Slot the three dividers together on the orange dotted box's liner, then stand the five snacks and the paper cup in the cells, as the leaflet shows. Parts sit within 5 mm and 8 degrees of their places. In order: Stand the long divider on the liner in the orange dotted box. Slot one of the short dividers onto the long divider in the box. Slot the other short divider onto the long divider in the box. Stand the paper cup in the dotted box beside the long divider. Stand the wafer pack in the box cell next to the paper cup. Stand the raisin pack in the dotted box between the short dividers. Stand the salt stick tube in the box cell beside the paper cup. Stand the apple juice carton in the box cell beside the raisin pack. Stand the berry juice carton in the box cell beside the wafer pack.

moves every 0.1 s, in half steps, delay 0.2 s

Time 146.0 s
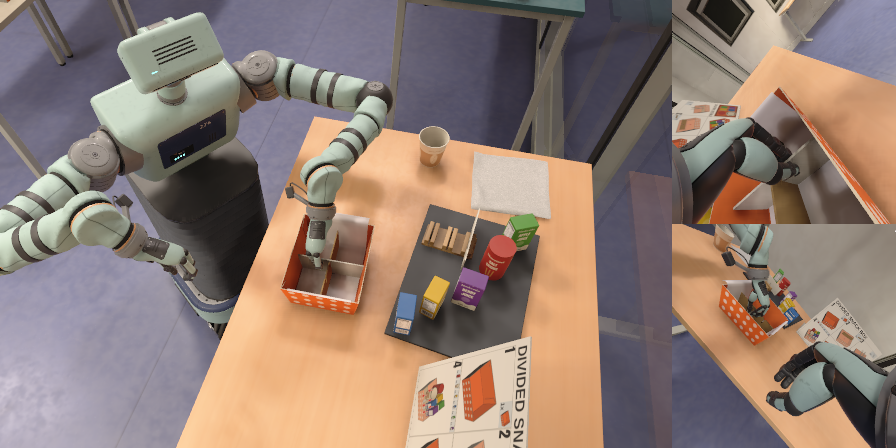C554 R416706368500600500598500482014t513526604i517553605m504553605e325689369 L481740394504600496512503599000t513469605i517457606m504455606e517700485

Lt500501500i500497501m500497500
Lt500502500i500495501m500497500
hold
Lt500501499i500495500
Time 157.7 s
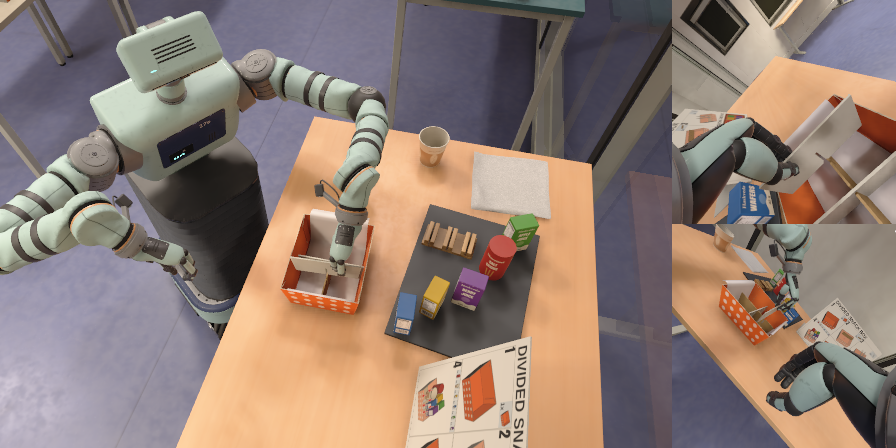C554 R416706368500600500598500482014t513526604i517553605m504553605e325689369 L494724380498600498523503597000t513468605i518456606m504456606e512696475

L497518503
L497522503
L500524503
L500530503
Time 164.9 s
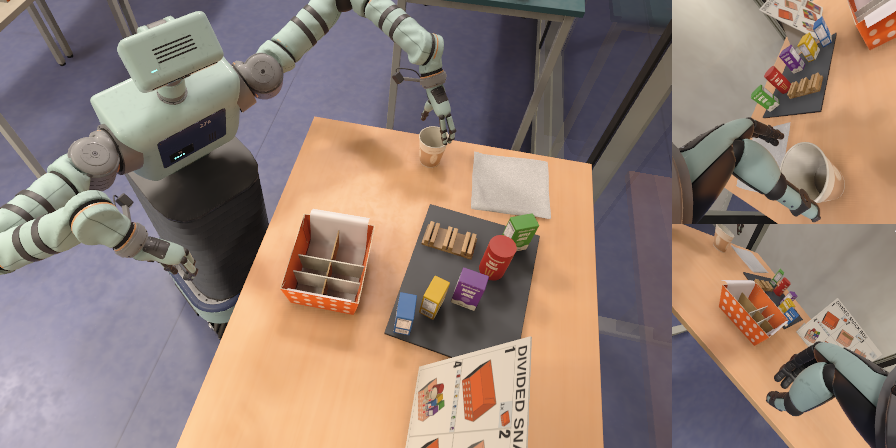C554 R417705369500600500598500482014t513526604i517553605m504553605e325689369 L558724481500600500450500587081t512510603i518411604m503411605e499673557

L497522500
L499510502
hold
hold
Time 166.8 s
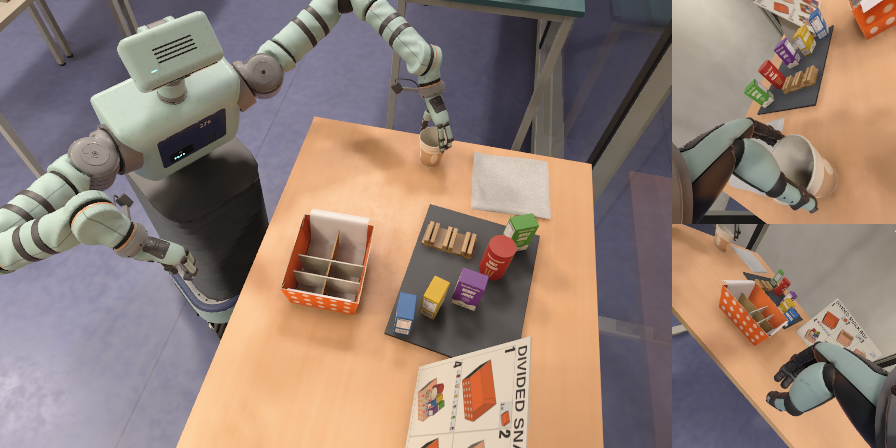C554 R417705369500600500598500482014t513526604i517553605m504553605e325689369 L558731481500600500450500587076t513505605i518415606m503418605e500673557

L476442479
L456440462
L440452445500502500500
L430466434
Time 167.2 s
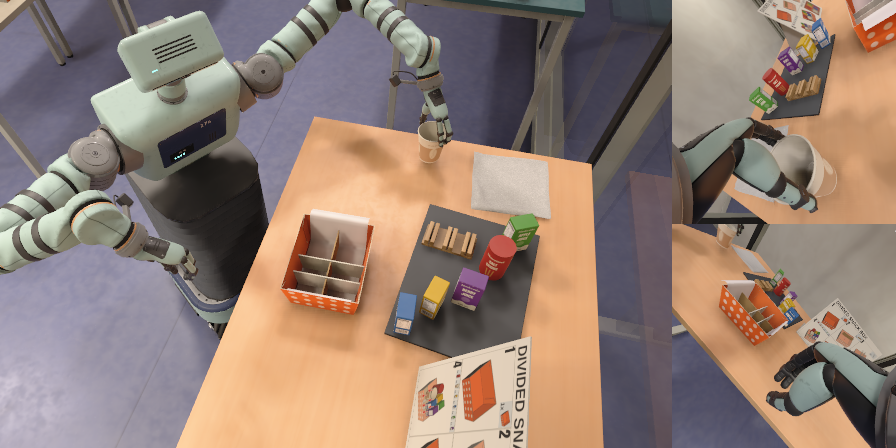C554 R417705369500600500598500482014t513526604i517553605m504553605e325689369 L555722478500600500450500587075t513504605i518415606m503418605e499672557

L427472428
L424472429499504502500
L424472429
L424472429
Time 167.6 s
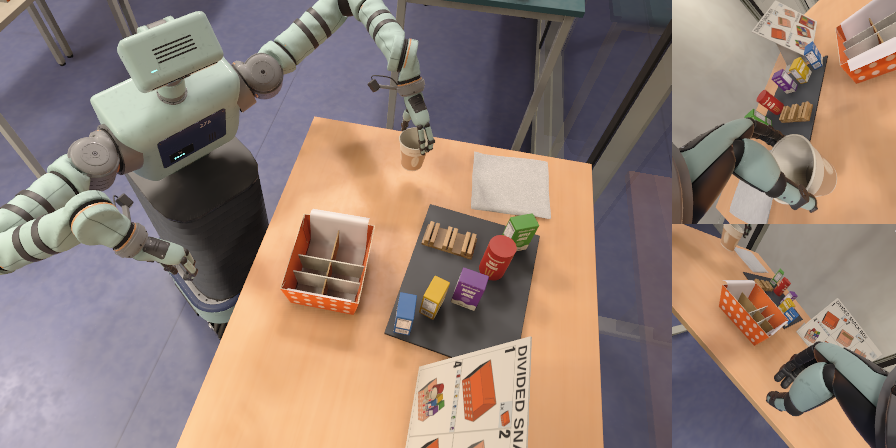C554 R417706369500600500598500482014t513526604i517553605m504553605e325689369 L540715463500600501451500587075t513504605i518415606m503418605e502674554

L424472429498502499500e551540430
L424474429498504499500e545530418
L424472429
L424472429499502502500
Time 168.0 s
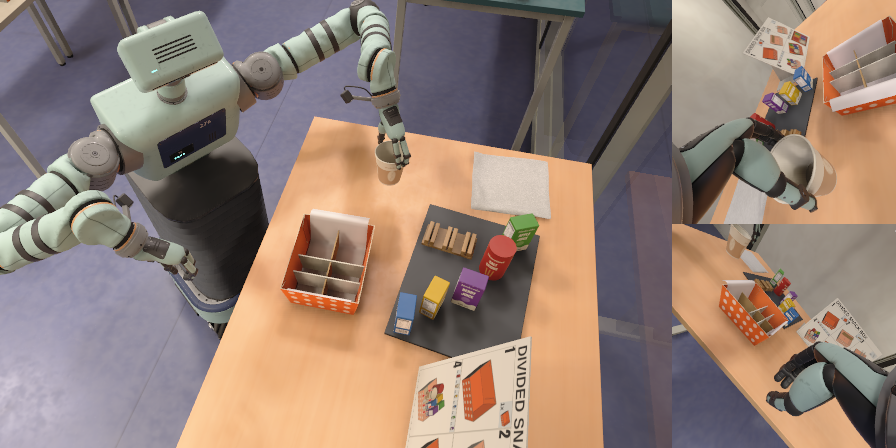C554 R417705369500600500598500482014t513526604i517553605m504553605e325689369 L523709447501600500453500588075t513504605i518415606m503418605e512681543

L424476429499502502500
L423480427500504500500
L421484429
L423490430
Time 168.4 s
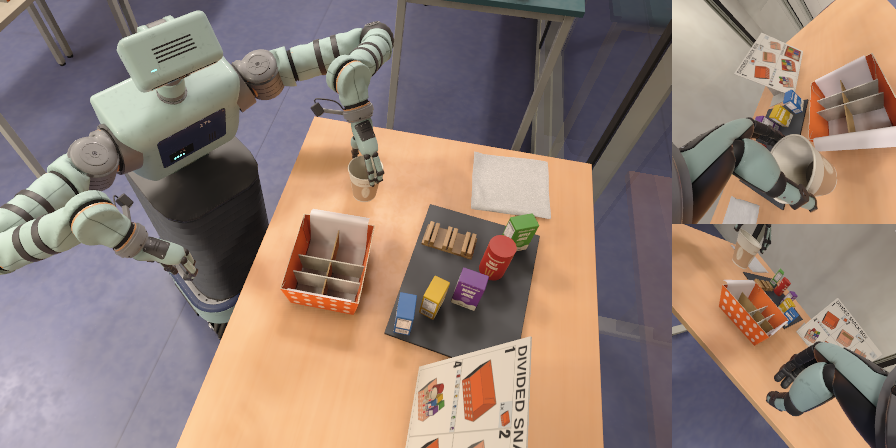C554 R417706369500600500598500482014t513526604i517553605m504553605e325689369 L507704431500600500455500589074t513504605i518416606m503418605e519684522

L424500429497502500500
L427506431497504500500
L440508445
L455508461
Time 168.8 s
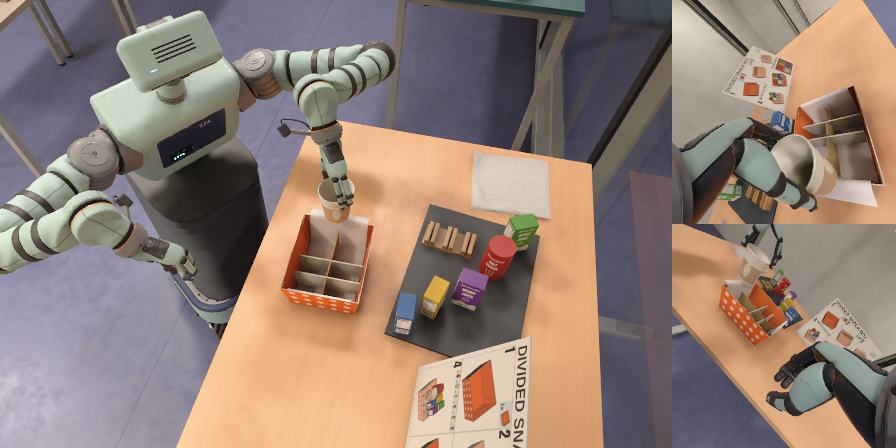C554 R416706368500600500598500482014t513526604i517553605m504553605e325689369 L490704414501600500456500590074t513504605i518416606m503418605e518682499

L470506474499502502500
L482504484
L491500495t499498500
hold
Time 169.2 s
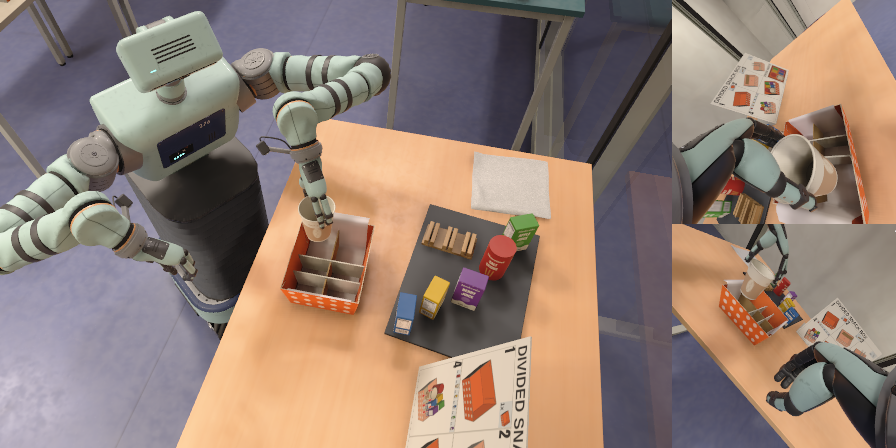C554 R416706368500600500598500482014t513526604i517553605m504553605e325689369 L482706405500600500457500590074t513504605i518416606m503418605e514682486

hold
hold
hold
hold
L502498504i500502500
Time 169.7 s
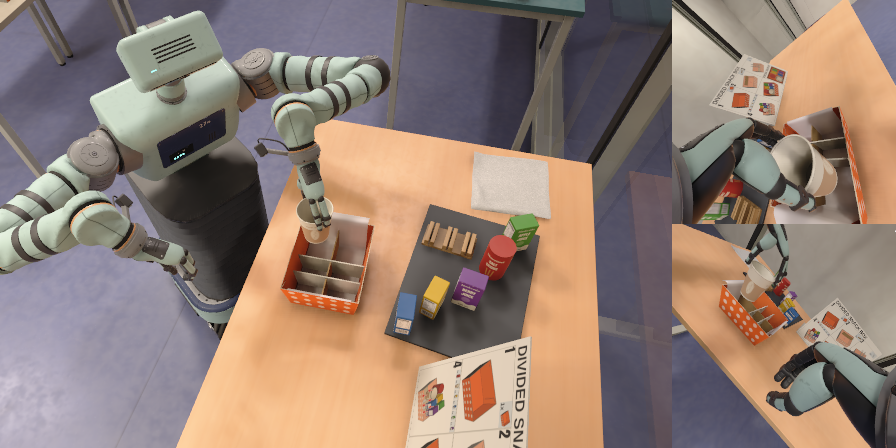C554 R416706368500600500598500482014t513526604i517553605m504553605e325689369 L481706405500600500457500590074t512503605i518416606m503418605e514682484

hold
Lt500497501
Lm500501500
hold
Li500502500
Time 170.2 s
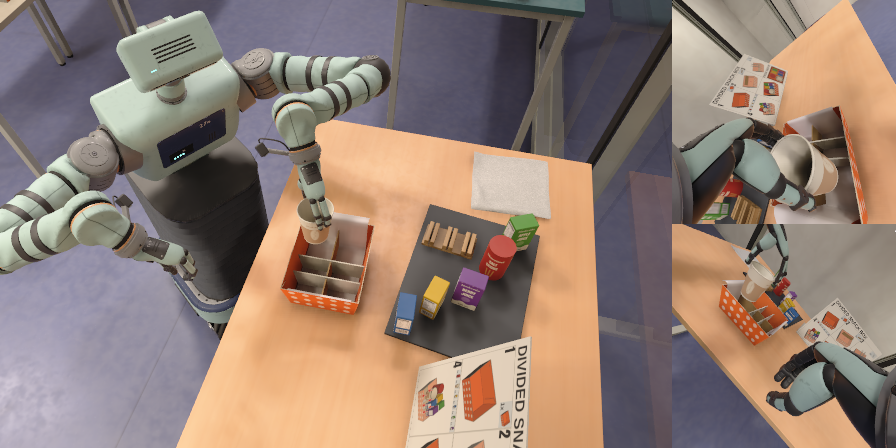C554 R416706368500600500598500482014t513526604i517553605m504553605e325689369 L481706405500600500457500590073t512503605i518416605m503418605e514682485

hold
hold
hold
L497500503501500496500
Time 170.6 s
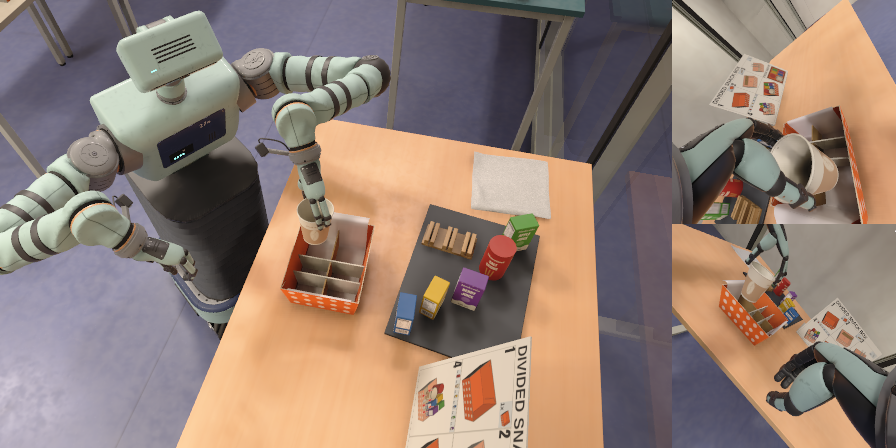C554 R416706368500600500598500482014t513526604i517553605m504553605e325689369 L481706405500600500457500590073t512503605i518417605m503418605e514682485

L497506503504500493500
L497520503502500494500
L499534502501500496500
L500542503
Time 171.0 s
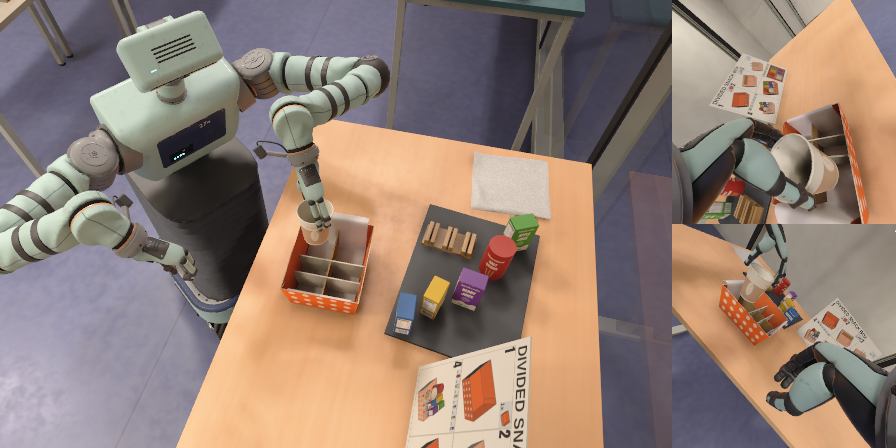C554 R416706368500600500598500482014t513526604i517553605m504553605e325689369 L481708405504600502457500590073t512503605i518417605m503418605e514682484

L500546503
L499546502
L499546502
L499544504t501498500i499502501
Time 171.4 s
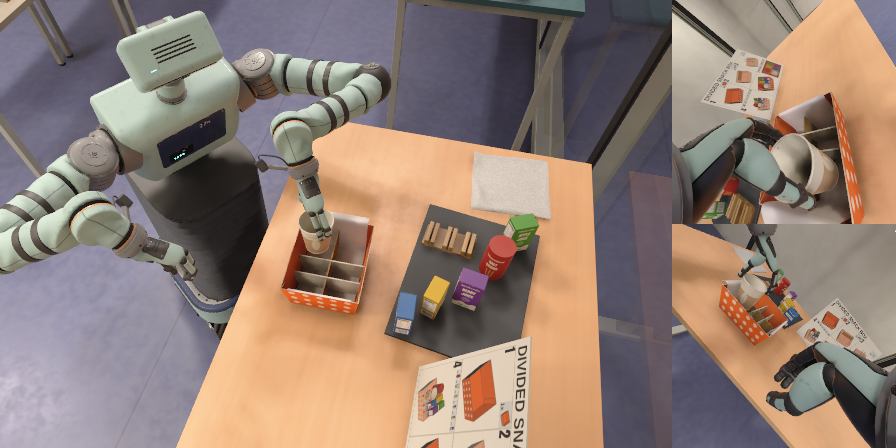C554 R416706368500600500598500482014t513526604i517553605m504553605e325689369 L481718405505600502457500590073t512503605i518417605m503418605e515686483

L499542504
L500532503
L500520503
L500510503
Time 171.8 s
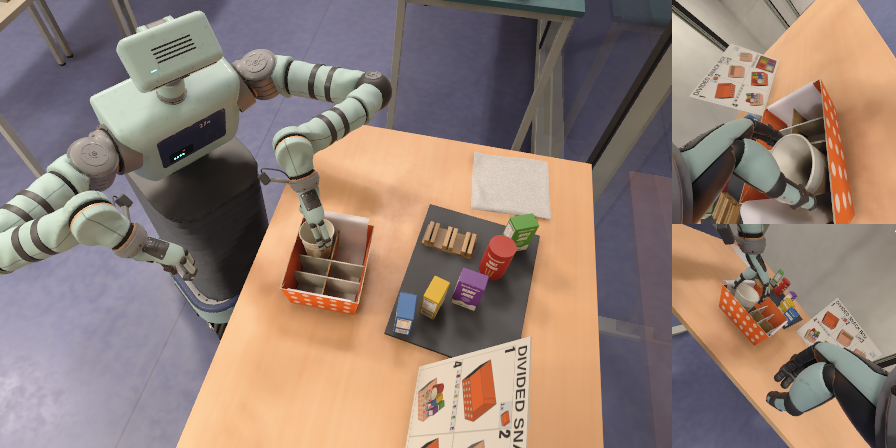C554 R416706368500600500598500482014t513526604i517553605m504553605e325689369 L481728405505600502457500590073t513503605i518417605m503419605e516692484

L500506503i500501500
L499502502t500499500
L499500502t500501500i500499500m500499500
Lt500502500m500498500
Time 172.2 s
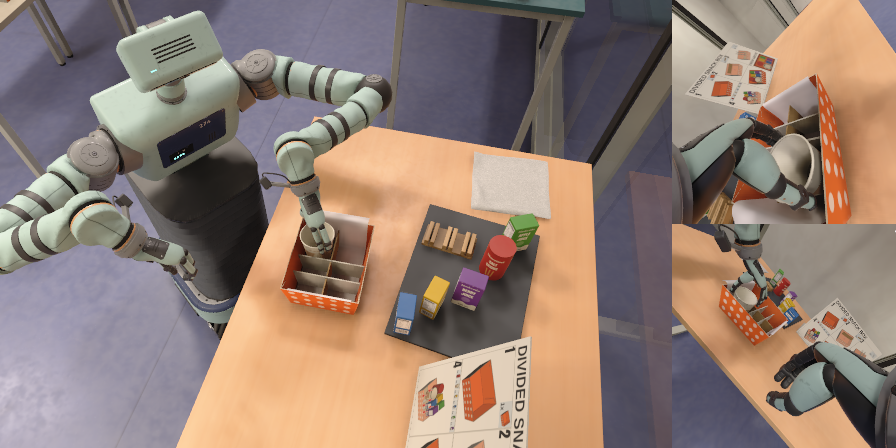C554 R416705368500600500598500482014t513526604i517553605m504553605e325689369 L481731405505600502457500591073t513503605i517417605m503419605e516695484

Lt500502500i500498500m500497500
Lt500502500i500498500m500497500
Lt500503499i500497499m500496500
Li500497499
hold
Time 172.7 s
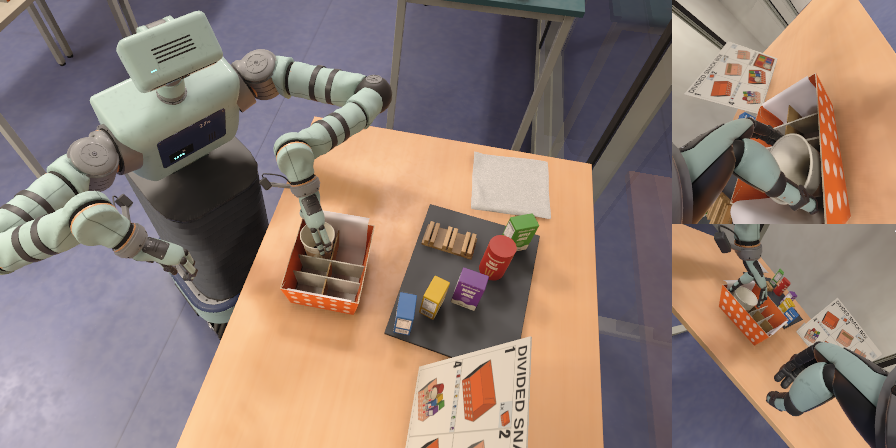C554 R416706368500600500598500482014t513526604i517553605m504553605e325689369 L481731405505600502457500591079t513506605i518413605m503416605e516695484

hold
Lt500501500i500501500m500498500
Lt500501500i500501500
Lt500501500
hold
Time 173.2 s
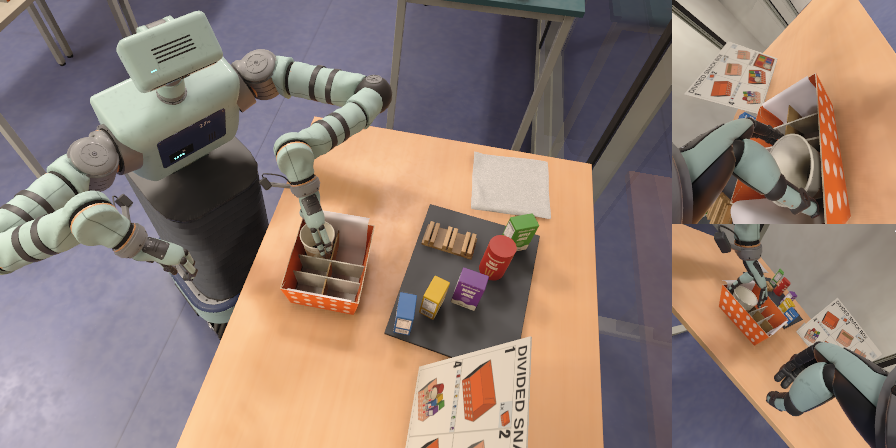C554 R416706368500600500598500482014t513526604i517553605m504553605e325689369 L481731405505600502457500591081t512509604i518412605m503412605e516695484

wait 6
L500480503e500502497
L502460501
L510442498500506500500
L521434492499512502500t500497501i500506501m500502500
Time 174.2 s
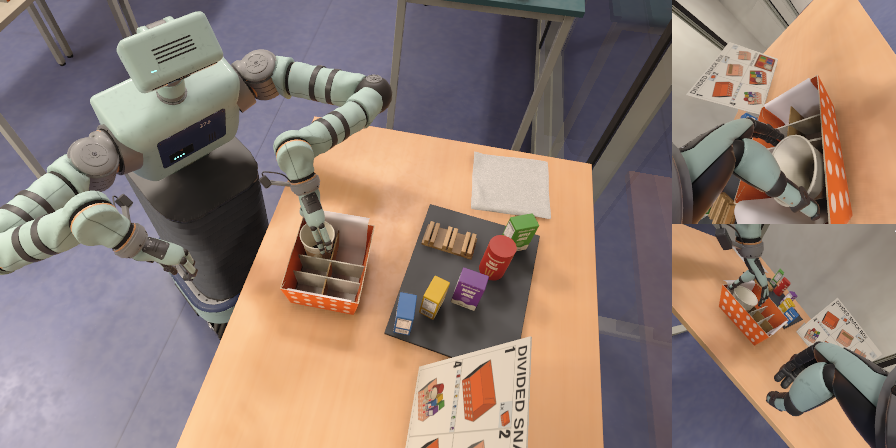C554 R416706368500600500598500482014t513526604i517553605m504553605e325689369 L481729405505600502457500591081t512509604i518412604m503412605e516695483

L540448482499522502500t500495501m500504500
L556470475499530502500i500504501m500504500
L561482473499530502500m500499500
L555486476499528502500t500494501i500505501m500501500
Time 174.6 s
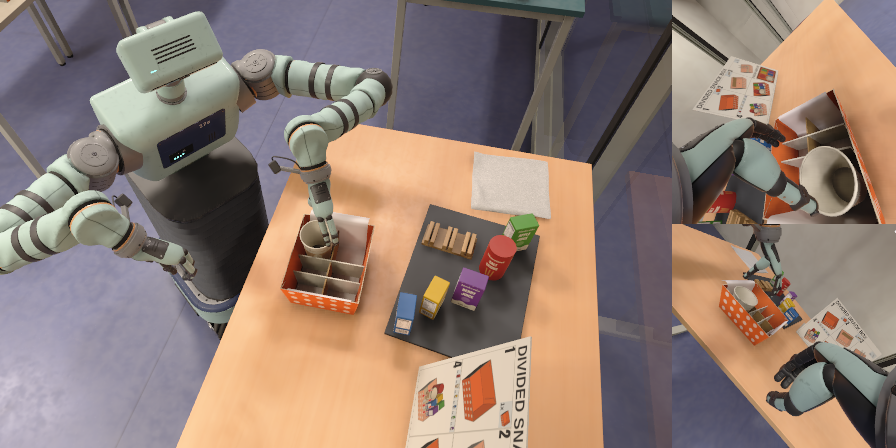C554 R416705368500600500598500482014t513526604i517553605m504553605e325689369 L488717402504600501470500595077t513506605i518417605m503414605e516691485

L540490482499522502500t500499500i500501500m500502500
L525492490499514502500t500496501i500502501m500502500
L513494498497506500500t500489501i500506501m500504500
Lt500502500i500498500m500501500
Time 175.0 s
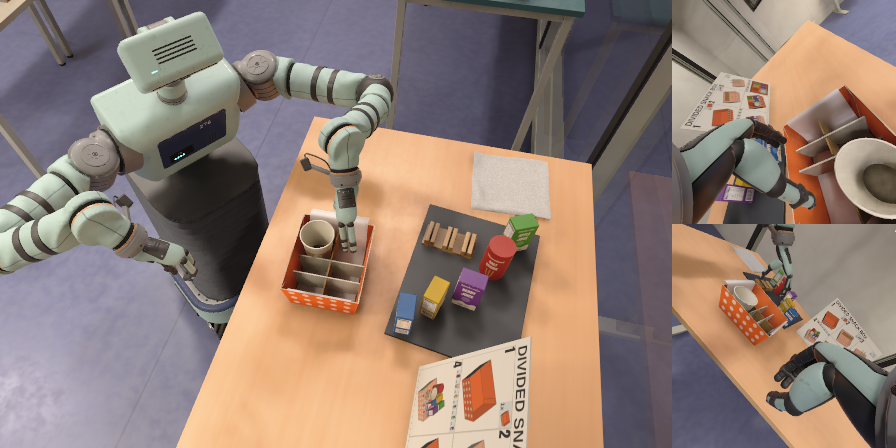C554 R417706368500600500598500482014t513526604i517553605m504553605e325689369 L498715396502600501488500599072t513502605i518420606m503416605e517696486

Lt500505499
Li500495499
hold
hold
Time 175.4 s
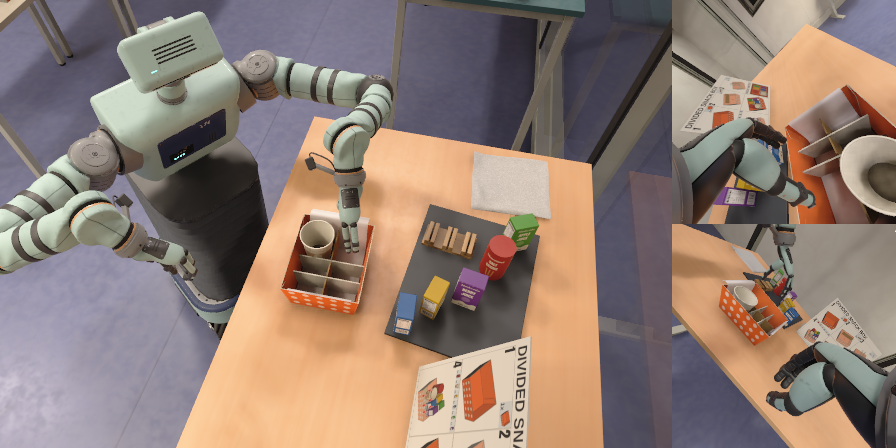C554 R416706368500600500598500482014t513526604i517553605m504553605e325689369 L499715396502600500489501599072t512502605i518418606m503417605e517697486

L499496502
L497496500
hold
hold
hold
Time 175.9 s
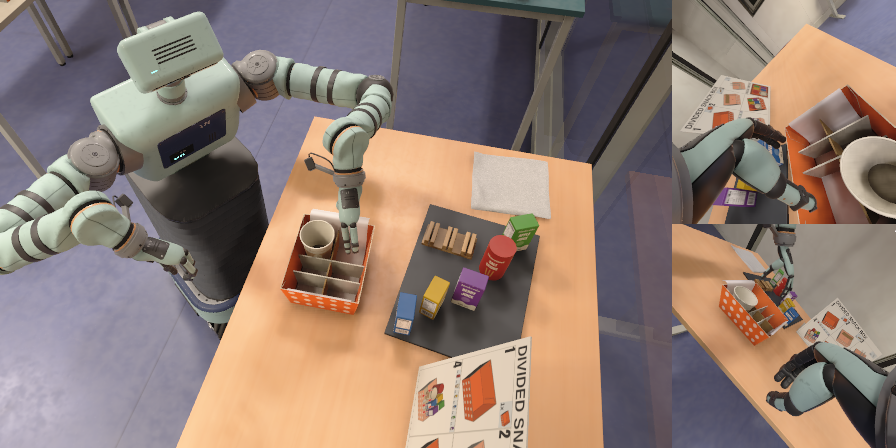C554 R416706368500600500598500482014t513526604i517553605m504553605e325689369 L499715396502600500489501599074t512504605i518417606m503417605e517697486

B503499500
B514496500
B528493499
L504504493503500500500 B538490499
B544488499
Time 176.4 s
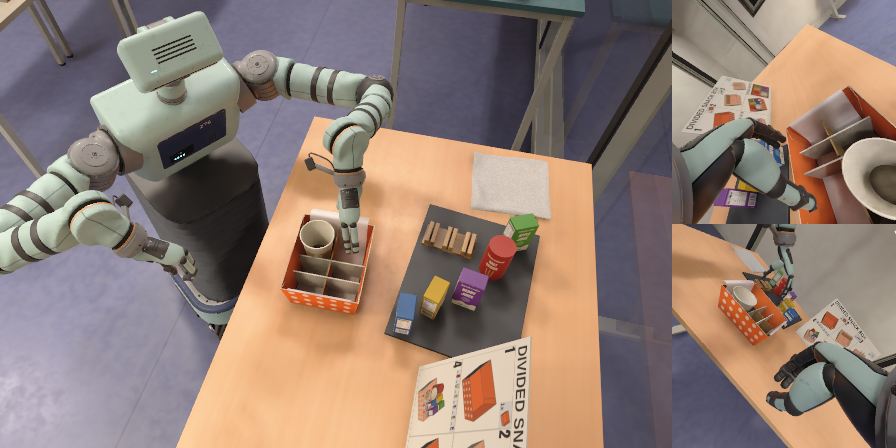C554 R417705367500600499598500482014t513526604i517553605m504553605e326689367 L500714395503600499489501599074t512504605i518417606m503417605e518697483

B544488499
L495492506 B537490499
B526493500
B512496500
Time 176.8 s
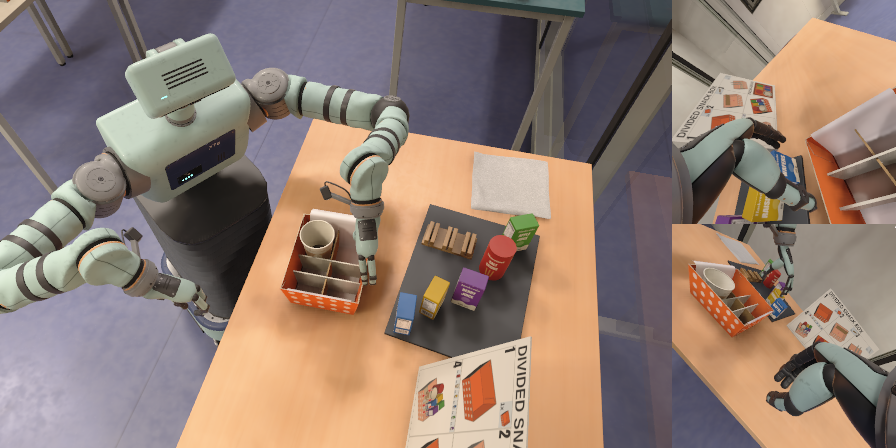C554 R425706348500600501598501481014t513526604i517553605m504553605e334689350 L508716375502600501490500599074t512504605i518417606m503417605e526697465

hold
hold
hold
hold
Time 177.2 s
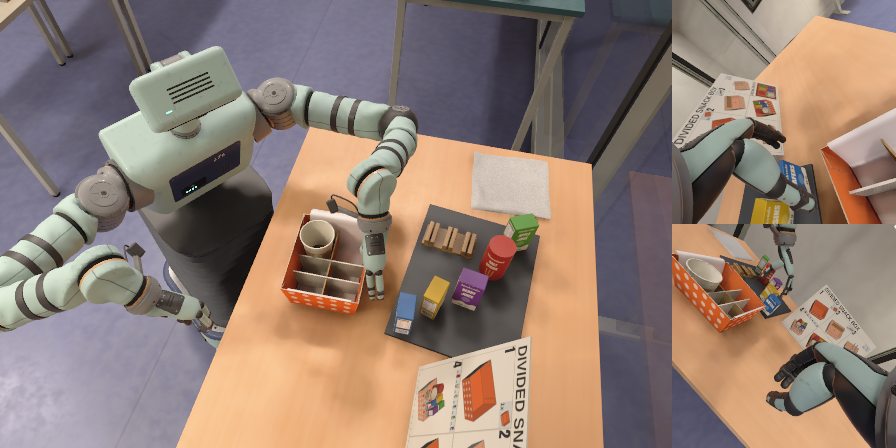C554 R427705342500600500598500481014t513526604i517553605m504553605e336688344 L510715369503600500490500599074t512504605i518417606m503417605e528696459

hold
hold
hold
L510500498500506500500
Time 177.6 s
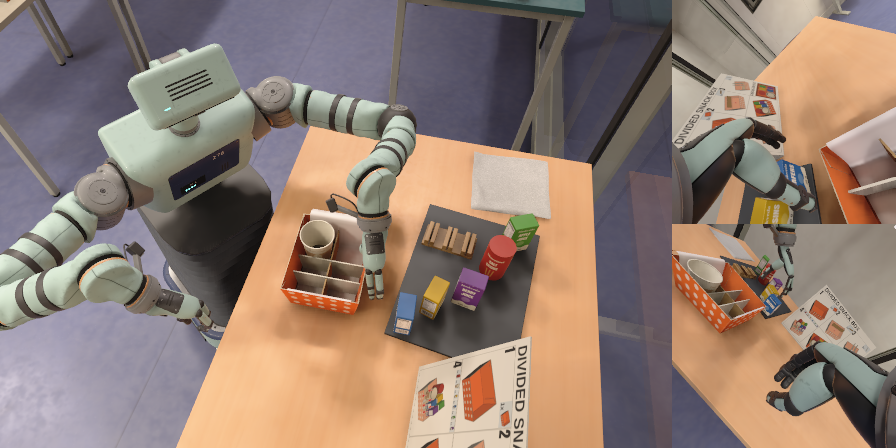C554 R428706342500600500598500481014t513526604i517553605m504553605e336689344 L510715369502600500490500599074t512504605i518417606m503417605e528697459

L525506490499514502500
L540510482500522503500
L552514477500526503500
L556514475499528502500
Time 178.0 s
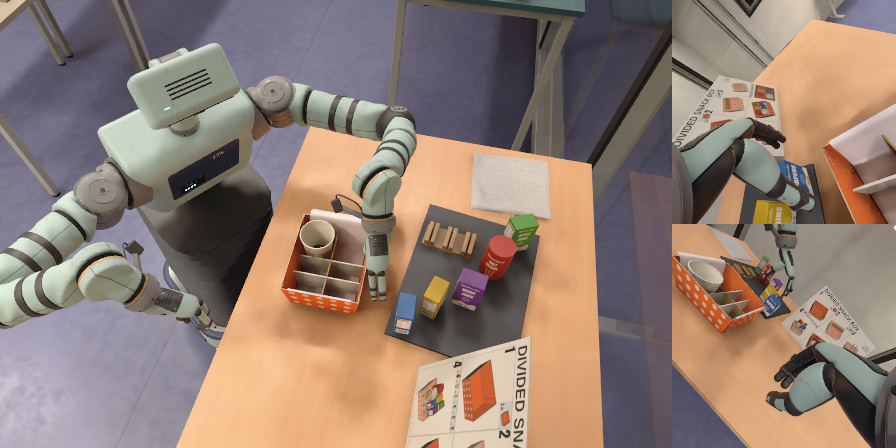C554 R427705343500600500598500481014t513526604i517553605m504553605e336689344 L513716368502600500495500600074t512504605i518417606m503417605e528698458

L552512477499528502500
L541508483499522502500
L528506490498516499500
L514502496
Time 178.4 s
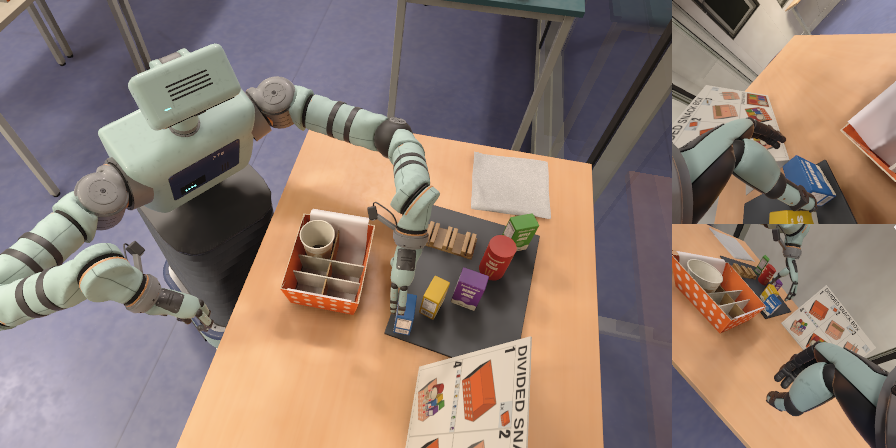C554 R427706342500600500598500481014t513526604i517553605m504553605e336689344 L524719363500600500516500599074t512504605i518417606m503417605e526702453

L503498500
hold
hold
hold
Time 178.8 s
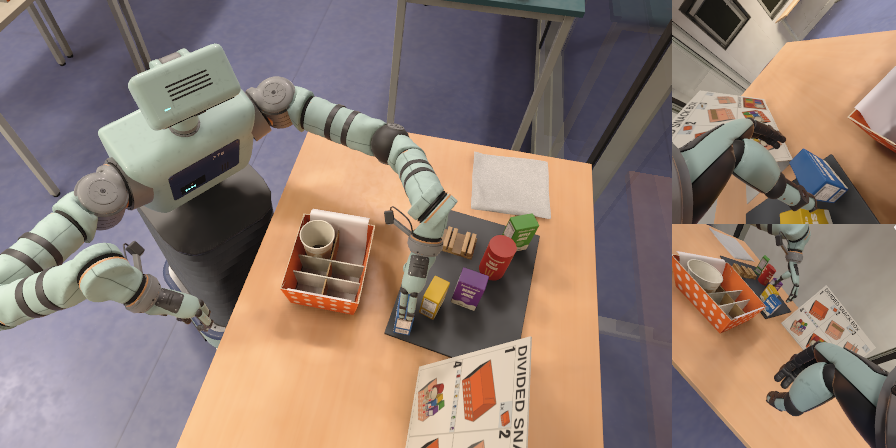C554 R427706342500600500598500481014t513526604i517553605m504553605e336689344 L528721361500600500523500597074t512504605i518417606m503417605e524703450

L502510501
L501522498
L501530498
L502534501
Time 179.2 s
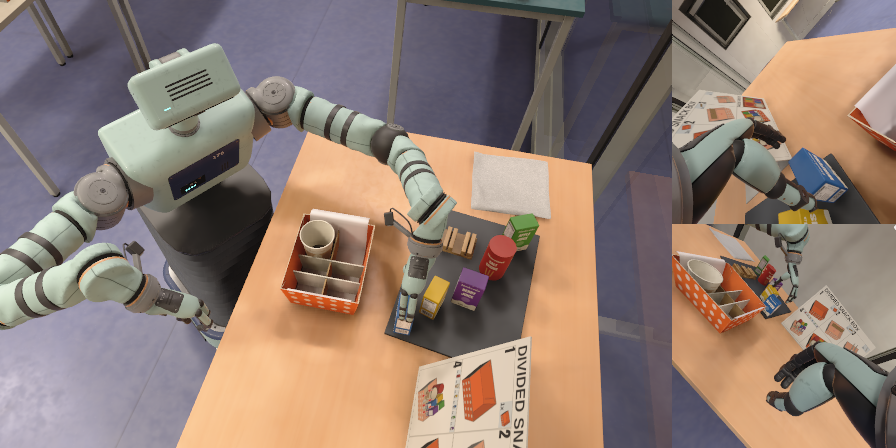C554 R427706342500600500598500481014t513526604i517553605m504553605e336689344 L529722360500600500523500597074t512504605i518417606m503417605e524703450

L500530503
L497522503
L497512503
hold
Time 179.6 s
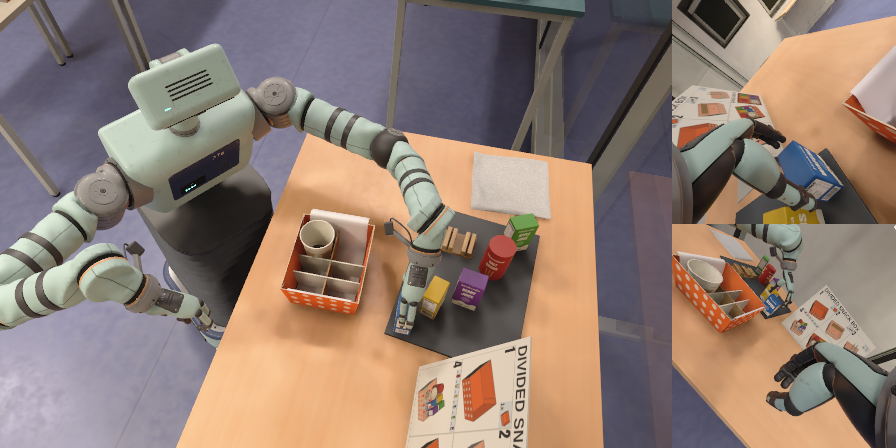C554 R427706342500600500598500481014t513526604i517553605m504553605e336689344 L529730360500600500523500597074t512504605i518417606m503417605e524707451

hold
Lt500498500i500502500m500502500
Lt500496500i500504500m500505500
hold
Lt500497500i500503500m500505500
Lt500497500i500503500m500505500
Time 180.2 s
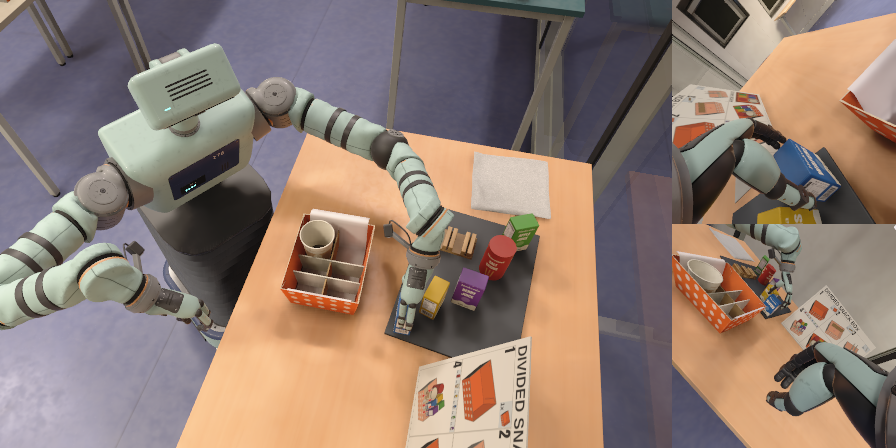C554 R427706342500600500598500481014t513526604i517553605m504553605e336689344 L529731360500600500523500597070t513502605i517420606m503419605e524709451

Lt500497500i500503500m500505500
Lt500497500i500503500m500505500
Lt500497500i500503500m500505500
Lt500497500i500503500m500505500
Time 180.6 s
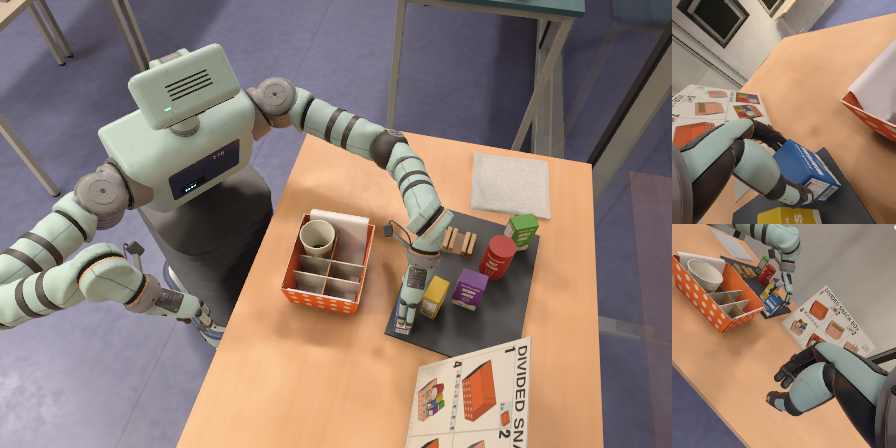C554 R427706342500600500598500481014t513526604i517553605m504553605e336689344 L529731360500600500523500597061t513498605i517424606m504425605e524709451

Lt500502500i500503500m500500499
Li500503500m500499500
Li500503500
Lt500501500i500503500
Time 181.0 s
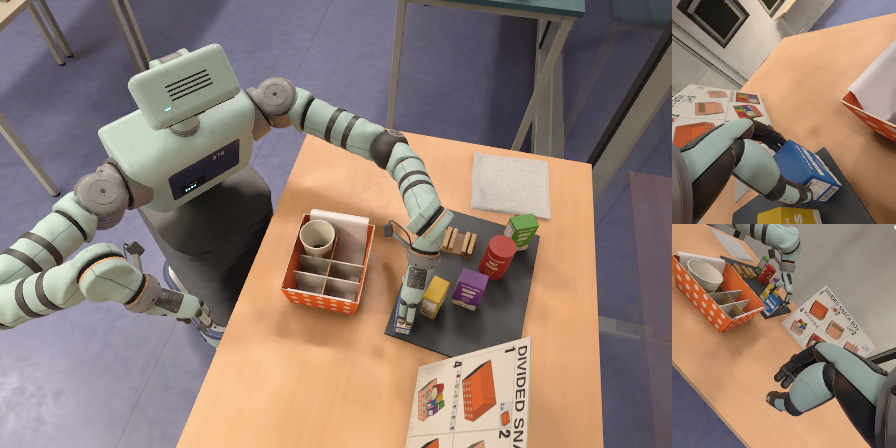C554 R427706342500600500598500481014t513526604i517553605m504553605e336689344 L529731360500600500523500597057t513498605i517428606m503428605e524709451

Lt500501500i500504500
Lt500499500i500500499m500501500
Lt500494500i500502499m500502499
Lt500489500i500504499m500504499
Li500506500
